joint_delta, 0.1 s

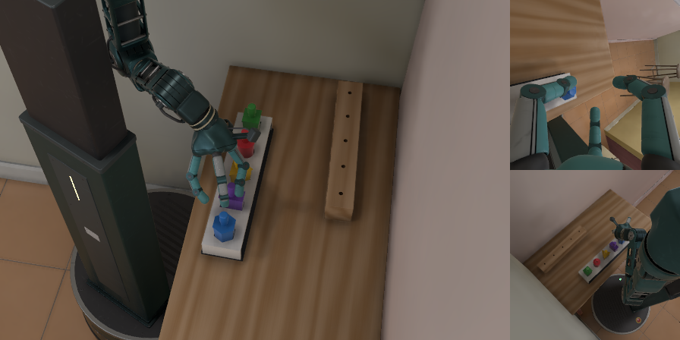R joints 115 -12 136 26 -92 73, -51 -326 994, -47 -52 -71, -88 33 34, 64, tips 0 -41 153, 35 20 153, -35 20 153. Torso joints 772. Base. Camera -651 -833 2247, 46 32 -83, 58 -81 0

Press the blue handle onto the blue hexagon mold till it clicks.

R500508516499479511503t500499500i501501500m499501500 B500500500
